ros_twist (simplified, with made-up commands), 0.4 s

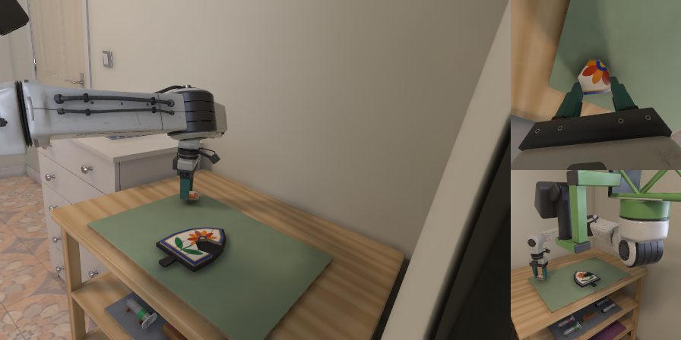R 920 120 847, 1 0 -100, -83 -56 0, 52. Base. Camera 264 -511 1270, 82 47 -33, 54 -83 14

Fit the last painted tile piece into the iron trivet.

twist: {linear: {x: -0.087, y: -0.139, z: 0.037}, angular: {x: -0.01, y: 0.00, z: 1.52}}
gripper: {position: 0.047}
cmd_vel: {linear: {x: 0.000, y: 0.000}, angular: {z: 0.000}}
